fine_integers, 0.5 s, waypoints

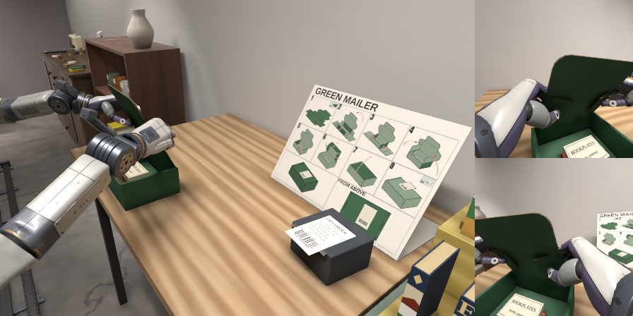R 532 -148 962, 33 75 -58, 90 -6 44, 6, tips 15 39 123, 21 61 125, 4 60 125, -12 66 121, -27 59 109. L 542 10 962, 23 -78 -58, -90 6 -44, 3, tips 15 -41 122, 21 -59 124, 4 -59 124, -13 -58 122, -28 -59 109. Base. Camera 209 -900 1293, 56 70 -44, 78 -63 0
53201,-14753,96169,-16766,-19577,-12787,642,1487,3907,12257,2108,6051,12460,431,6045,12465,-1238,6622,12058,-2739,5883,10939,54196,1008,96204,15236,-20253,12284,299,1465,-4061,12189,2130,-5867,12449,402,-5854,12386,-1278,-5830,12166,-2770,-5855,10905,0,0,0

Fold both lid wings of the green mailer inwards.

52840,-17035,96072,-16834,-19505,-12578,4151,1463,2039,12411,2123,7353,12507,430,7293,12511,-1240,7341,12161,-2737,7031,10944,54180,857,96049,15377,-20170,12179,0,1656,-5130,11738,2027,-4941,12083,447,-5302,12171,-1202,-5442,11994,-2776,-5846,10900,-1,-2,6
